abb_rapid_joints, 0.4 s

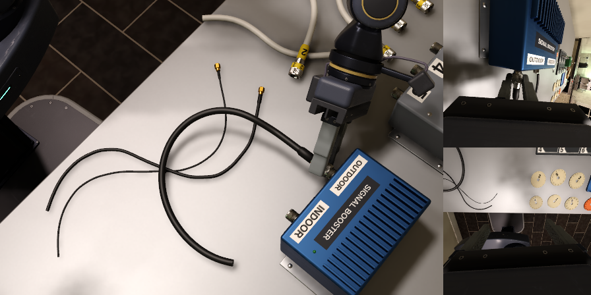R joints -40 6 -19 96 -17 85 23, 375 -176 303, 0 0 -100, 0 -100 0, 110. L joints 33 66 31 52 6 65 -22, 651 230 44, 18 -77 -61, -7 -63 77, 19. Torso joints 527. Camera 753 -34 780, -29 26 -92, 81 58 -9
T_ROB_R: MoveAbsJ [-39.7,5.7,-19.5,96.5,-16.9,85.5,22.7], vmax, fine, tool0;
T_ROB_R: g_MoveTo 110.0;
T_ROB_L: MoveAbsJ [32.6,65.7,30.5,51.8,5.9,65.5,-22.4], vmax, fine, tool0;
T_ROB_L: g_MoveTo 19.1;
Set_torso [526.6];

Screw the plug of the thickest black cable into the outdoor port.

T_ROB_R: MoveAbsJ [-39.6,5.8,-19.5,96.5,-16.9,85.3,22.6], vmax, fine, tool0;
T_ROB_L: MoveAbsJ [21.8,56.0,19.7,62.9,-8.6,51.9,-11.9], vmax, fine, tool0;
T_ROB_L: g_MoveTo 0.1;
Set_torso [527.5];
